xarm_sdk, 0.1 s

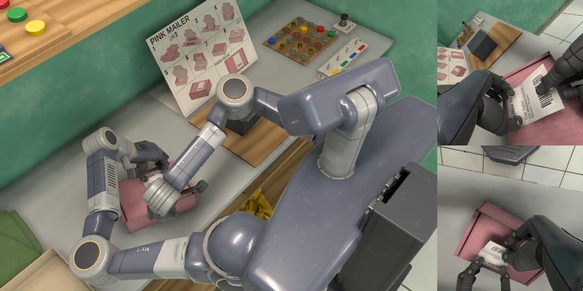R 441 112 96, 80 -43 -42, -37 20 -91, 0, tips 15 38 125, 23 48 125, 6 50 125, -10 43 56, -22 42 51. L 511 83 85, 0 0 -100, 19 98 0, 39, tips 15 -20 124, 21 -74 126, 4 -74 125, -12 -75 122, -27 -76 109. Base. Camera -130 490 1117, 43 -46 -78, -74 -68 -1
right.set_servo_cartesian([440.7, 112.3, 95.6, -115.0, -0.3, -118.4])
right.set_gripper_position(0)
right.move_thumb(14.6, 38.3, 124.6)
right.move_index(23.2, 48.3, 124.9)
right.move_middle(5.9, 49.7, 125.0)
right.move_ring(-10.2, 42.8, 55.6)
right.move_little(-21.8, 41.8, 50.8)
left.set_servo_cartesian([511.1, 82.9, 85.2, -180.0, 0.1, 169.1])
left.set_gripper_position(347)
left.move_thumb(15.1, -19.7, 124.4)
left.move_index(21.3, -74.0, 125.6)
left.move_middle(3.9, -73.8, 125.0)
left.move_ring(-12.0, -74.8, 121.7)
left.move_little(-27.4, -76.3, 109.4)
base.move(0.0, 0.0, 0.0)

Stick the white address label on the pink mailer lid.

right.set_servo_cartesian([441.8, 112.1, 95.8, -115.0, -0.3, -118.4])
right.move_thumb(16.1, 52.4, 119.6)
right.move_index(21.2, 41.3, 121.9)
right.move_middle(5.4, 43.4, 121.7)
right.move_ring(-10.6, 42.3, 56.0)
right.move_little(-21.4, 41.7, 50.8)
left.set_servo_cartesian([498.2, 87.6, 95.1, -180.0, 0.1, 169.1])
left.set_gripper_position(345)
left.move_thumb(15.2, -19.3, 123.8)
left.move_index(21.4, -74.1, 125.6)
left.move_middle(4.1, -74.3, 125.8)
left.move_ring(-12.1, -74.7, 121.7)
